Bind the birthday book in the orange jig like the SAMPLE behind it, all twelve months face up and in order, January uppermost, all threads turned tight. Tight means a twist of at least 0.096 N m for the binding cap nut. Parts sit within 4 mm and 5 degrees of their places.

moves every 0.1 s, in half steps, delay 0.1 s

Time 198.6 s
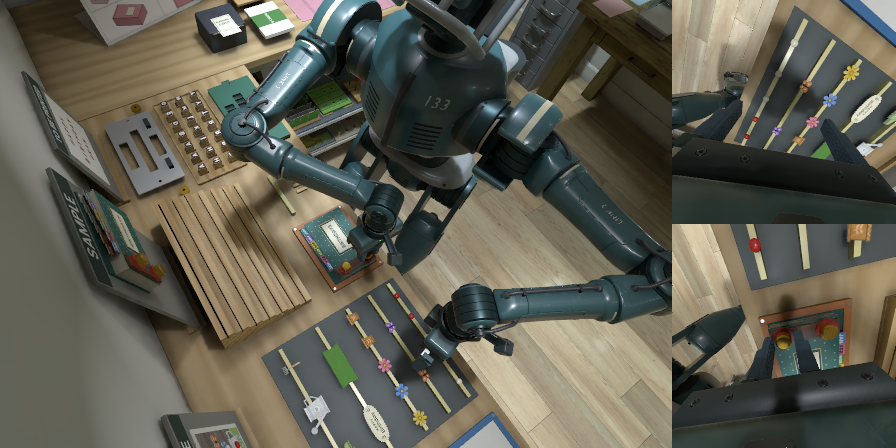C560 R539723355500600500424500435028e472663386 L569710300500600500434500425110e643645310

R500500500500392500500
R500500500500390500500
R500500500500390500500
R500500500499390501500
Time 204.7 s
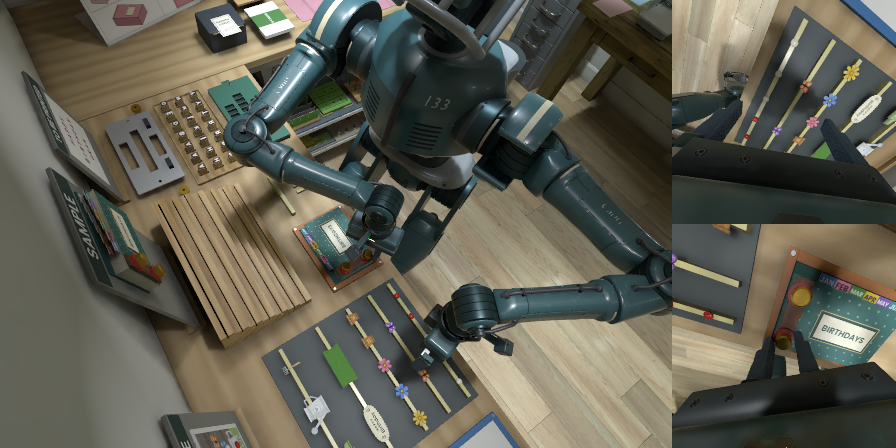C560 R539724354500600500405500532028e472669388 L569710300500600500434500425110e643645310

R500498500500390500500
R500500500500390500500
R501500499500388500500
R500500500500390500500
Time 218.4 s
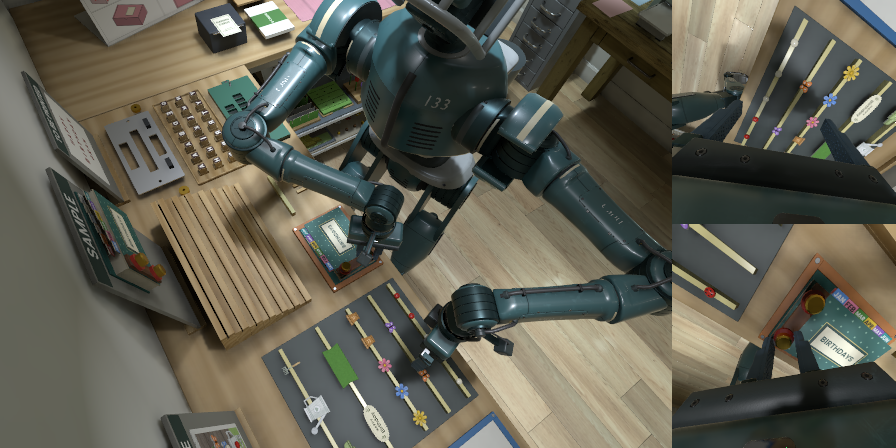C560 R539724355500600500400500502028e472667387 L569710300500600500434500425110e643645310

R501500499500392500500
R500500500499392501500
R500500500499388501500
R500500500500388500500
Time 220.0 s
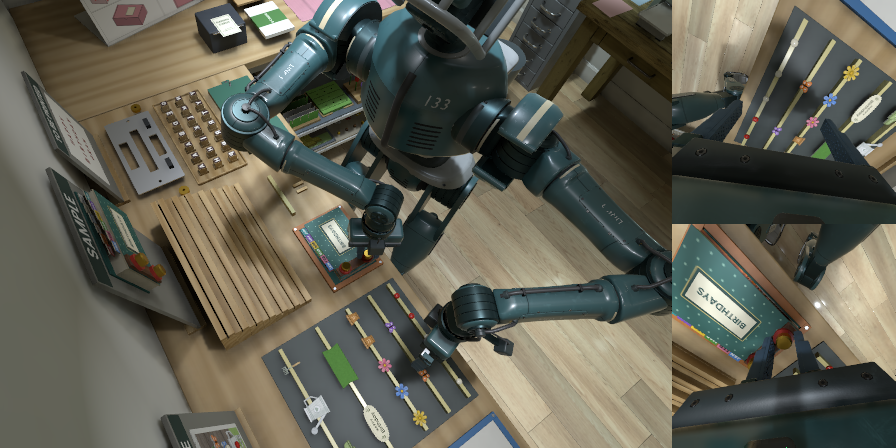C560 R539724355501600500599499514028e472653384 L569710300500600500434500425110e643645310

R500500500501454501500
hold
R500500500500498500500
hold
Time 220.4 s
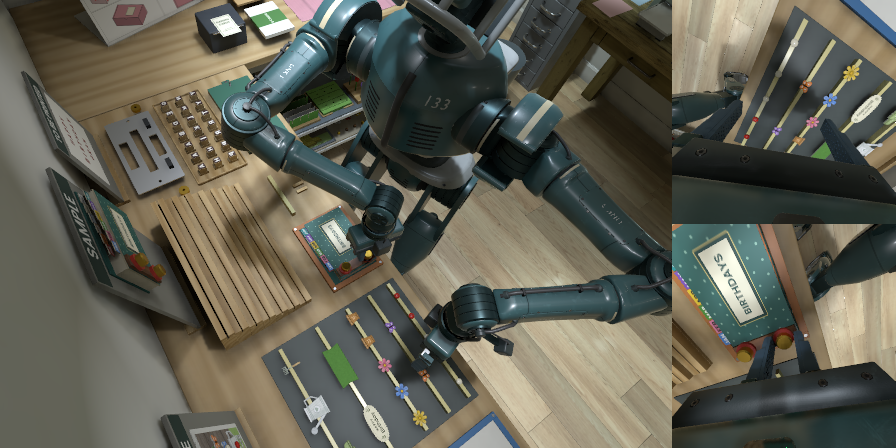C560 R539724355500600501591500541028e473652384 L569710300500600500434500425110e643645310

hold
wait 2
R500500500500500500489
hold
hold
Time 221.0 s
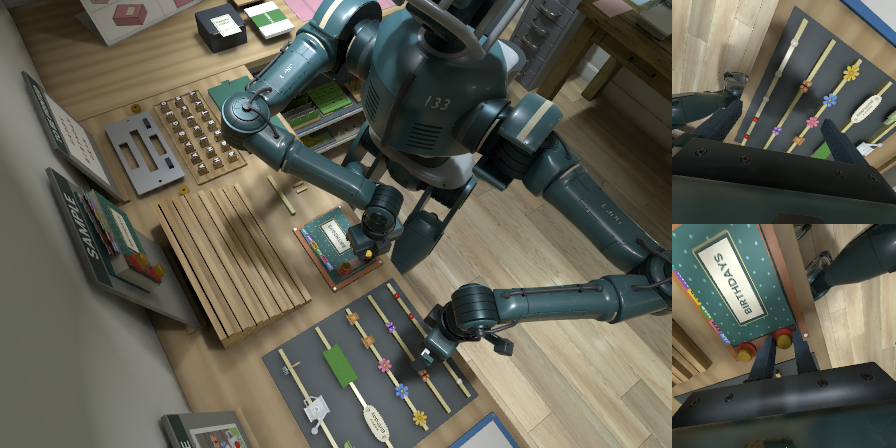C560 R539724355500600500591499542022e473652384 L569710300500600500434500425110e643645310

hold
R500500500500518500500
R500500500500548500496
R500500500500576500500
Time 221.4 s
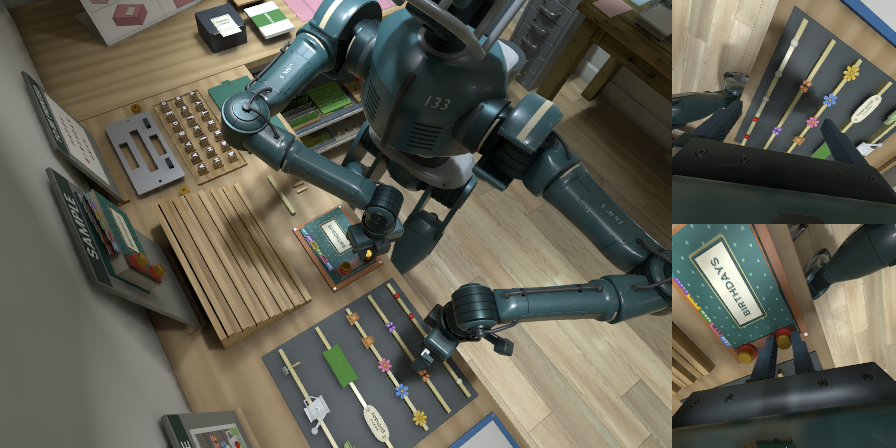C560 R539724355500600500595500532021e473652384 L569710300500600500434500425110e643645310

R500500500500598500500
R500500500500606500500
R500500500499610499500e496518504
R500500500500610497500
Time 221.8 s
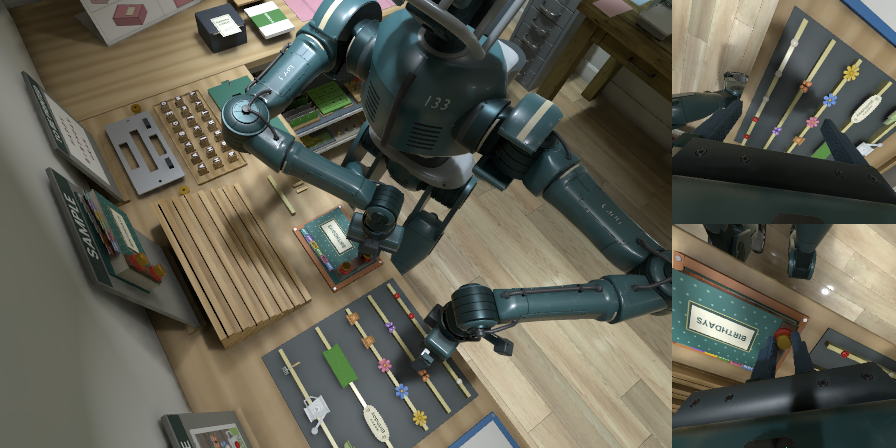C560 R539724354500600500592500461021e473654384 L569710300500600500434500425110e643645310

R500500500501610499500
R500500500500610500500
R500500500500608500500
R500500500500610497500
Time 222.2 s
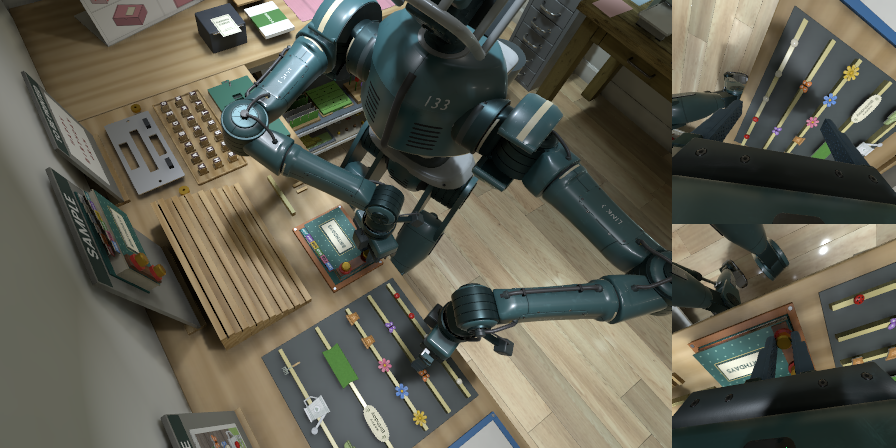C560 R539724355500600500534500406021e472657385 L569710300500600500434500425110e643645310

R500500500499610499500
R500500500500610500500
R500500500500612500500
R500500500500612500500
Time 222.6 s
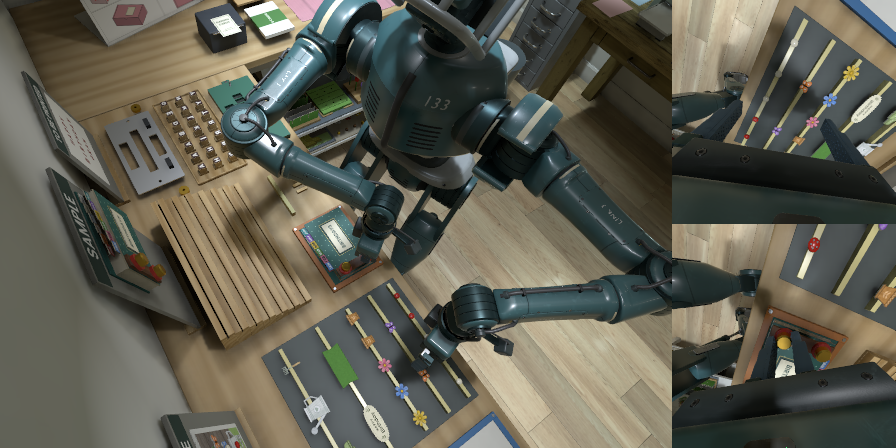C560 R539724354500600500454500411021e472660386 L569710300500600500434500425110e643645310

R500500500501610499500
R500500500499608499500
R500500500499608499500
R500500500501610499500
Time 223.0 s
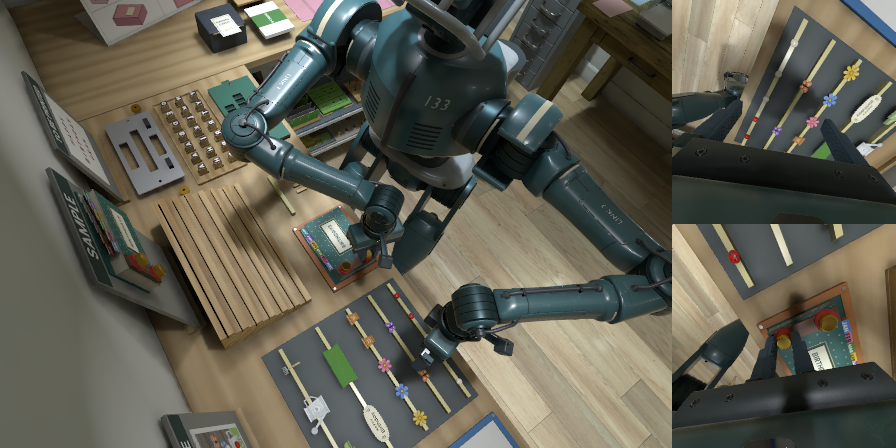C560 R539724354500600500403500474021e472664387 L569710300500600500434500425110e643645310

R500500500501610499500
R500500500500610500500
R500500500500610500500
R500500500501602499500
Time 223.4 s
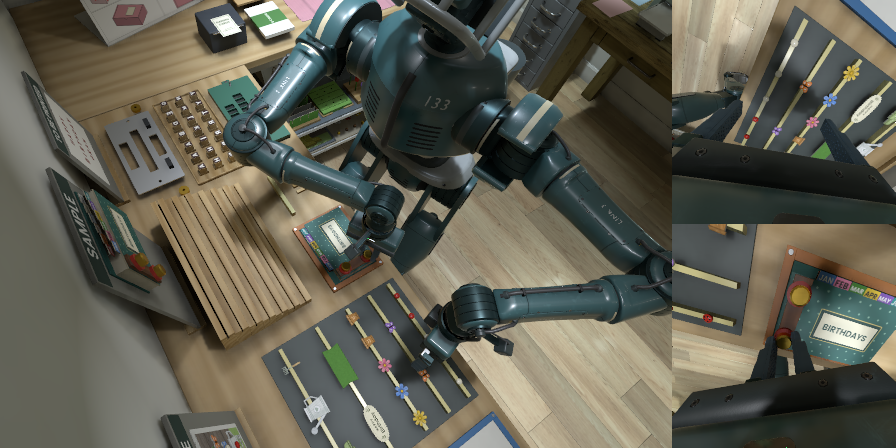C560 R539724354500600500416500554021e473669387 L569710300500600500434500425110e643645310

R500500500501590499500e503528508
R499500501500564500490
R499500501500530500500
hold
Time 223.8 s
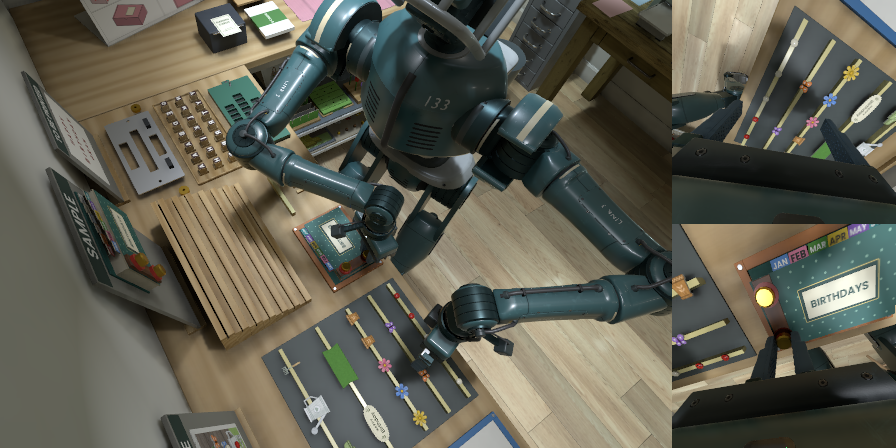C560 R539724354500600500458500591021e473674389 L569710300500600500434500425110e643645310

hold
R500500500500510500500
R500500500500528500500
R500500500500540500500
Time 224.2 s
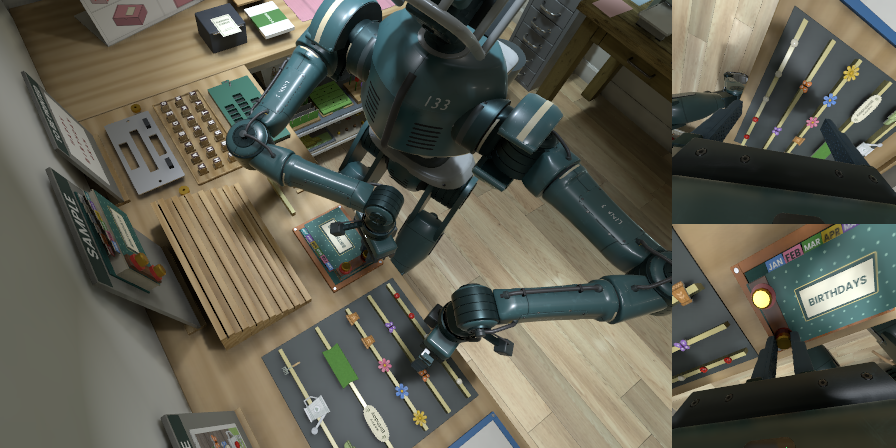C560 R539724354500600500464500593020e473674389 L569710300500600500434500425110e643645310

R500500500500544500500
R500500500500534500500
R500500500500516500500
hold
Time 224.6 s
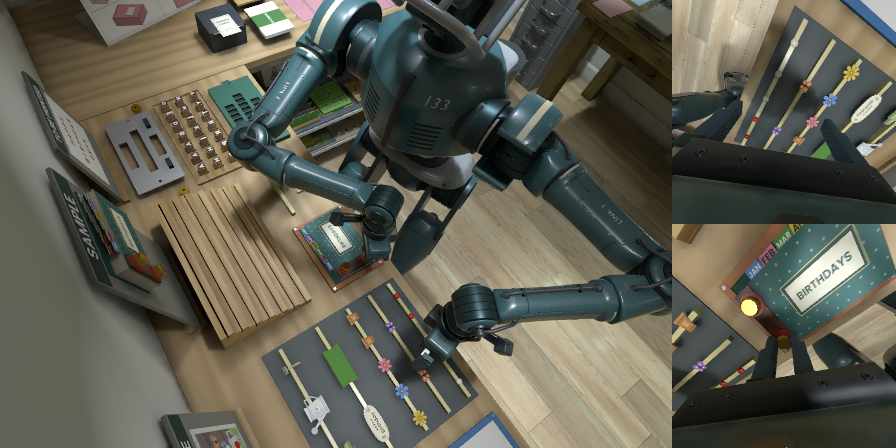C560 R539724354500600500489500599020e474676390 L569710300500600500434500425110e643645310

R500500500500502500500
hold
hold
R500500500500500500514
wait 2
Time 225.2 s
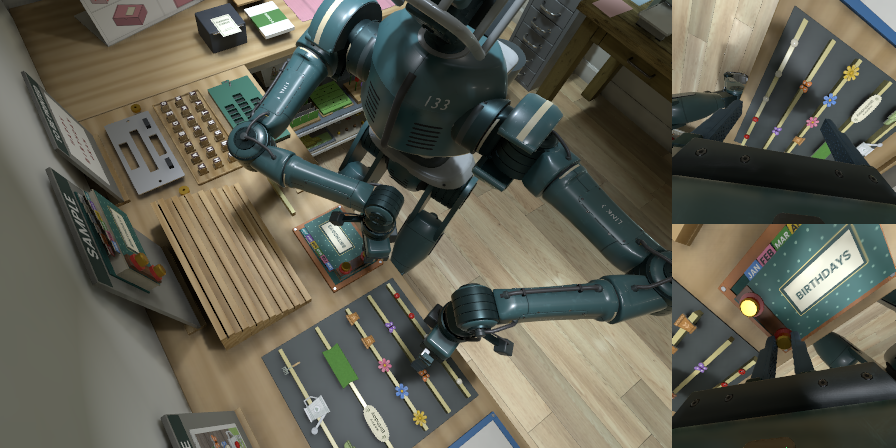C560 R539724354500600500490500599025e474676390 L569710300500600500434500425110e643645310

hold
R501490501
R500470503
R479454507500500500503
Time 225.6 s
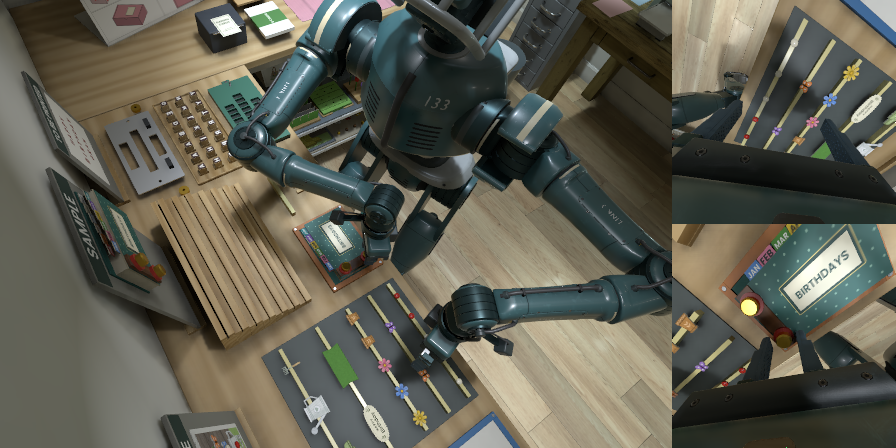C560 R539722355500600500490500599034e474676389 L569710300500600500434500425110e643645310

R444448517
R413458529500500500503e430472549
R396474535e414456567
R391484536500500500503e416460580
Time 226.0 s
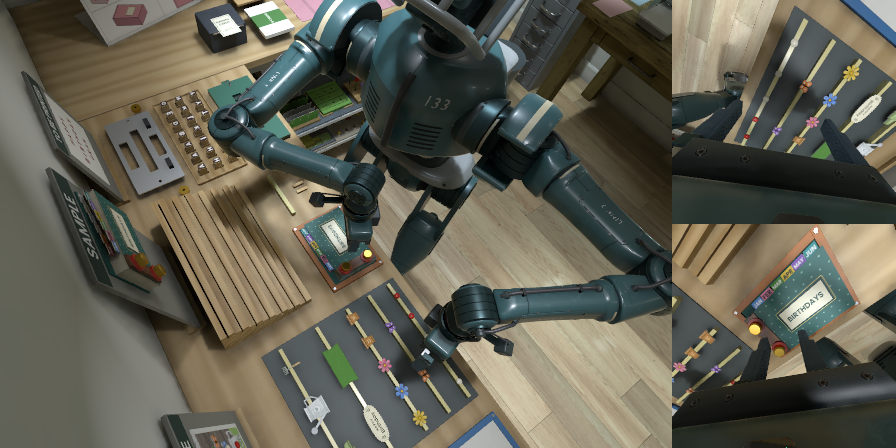C560 R525713359500600500490500599039e464671395 L569710300500600500434500425110e643645310

R391486536
R389488536500500500503
R389488536
R391488536501500501503
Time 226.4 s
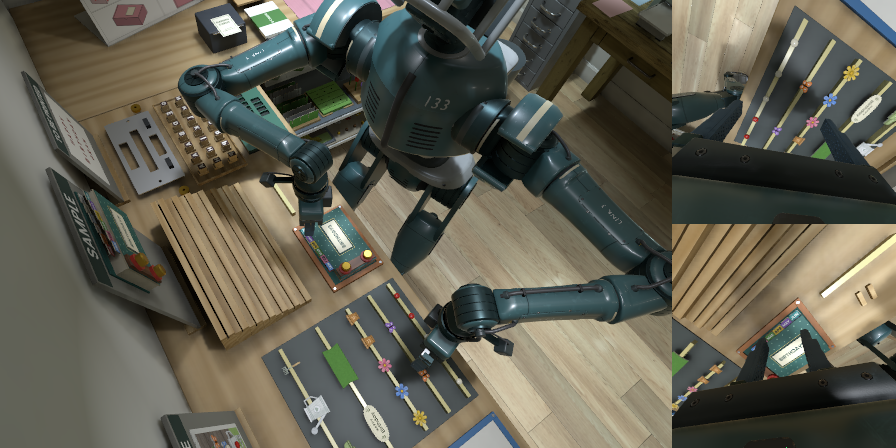C560 R501710367501600499490501599045e447664414 L569710300500600500434500425110e643645310

R391488536
R406490531
R429494523
R461496515
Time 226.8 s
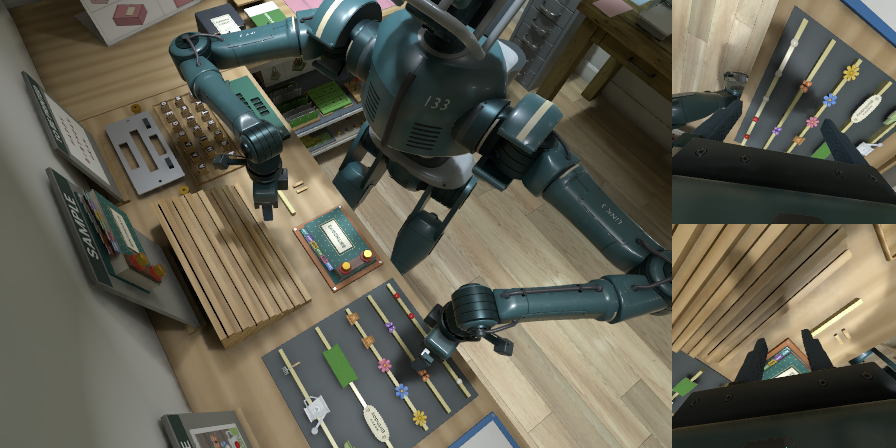C560 R480707374500600500490500599048e440661435 L569710300500600500434500425110e643645310

R484498504
R497500500
hold
hold
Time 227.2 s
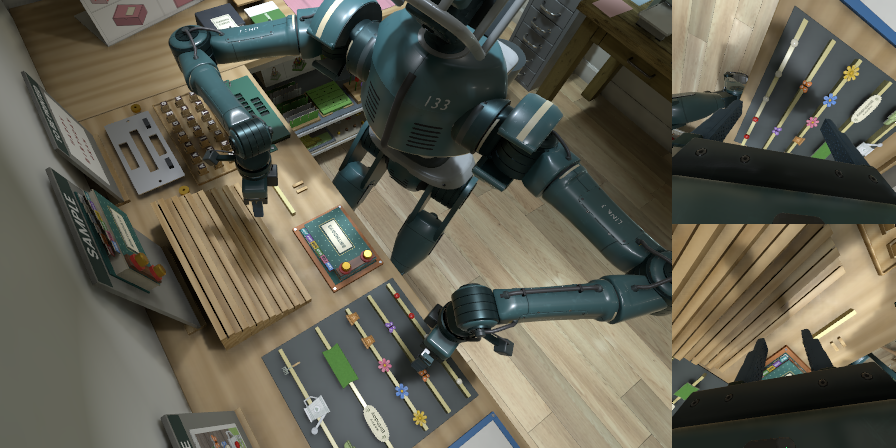C560 R476707375500600500490500599048e439660439 L569710300500600500434500425110e643645310

R500500500
hold
hold
hold
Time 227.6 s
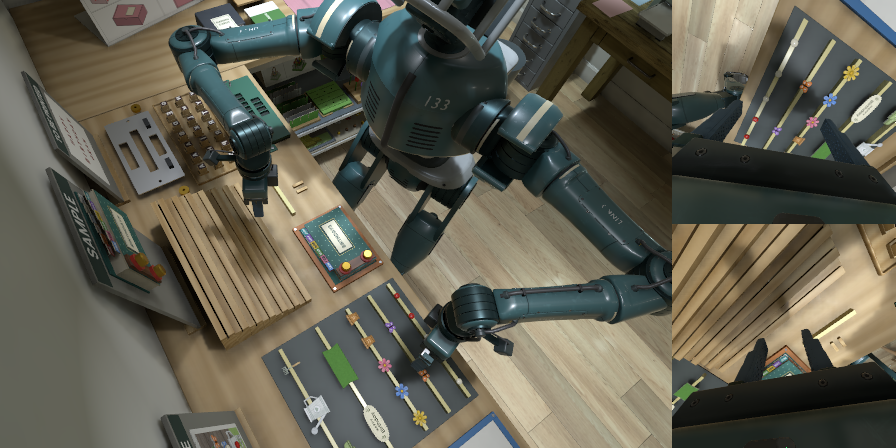C560 R476707375500600500490500599048e439660439 L569710300500600500434500425110e643645310

hold
hold
hold
hold
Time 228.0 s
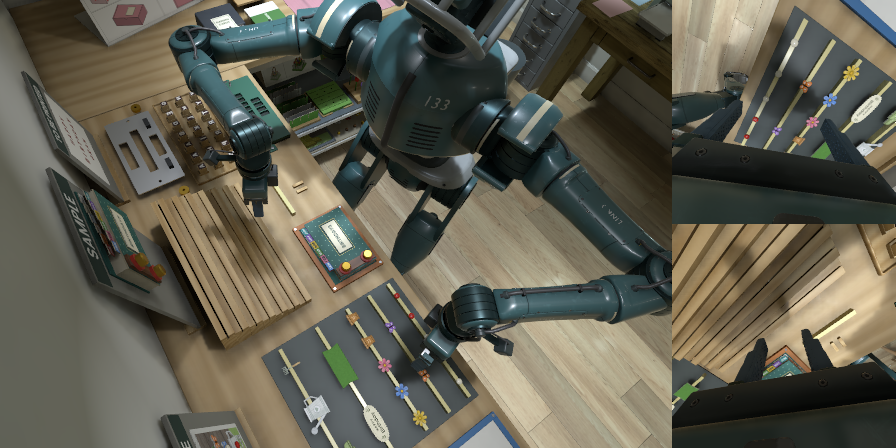C560 R476707375500600500490500599048e439660439 L569710300500600500434500425110e643645310

done
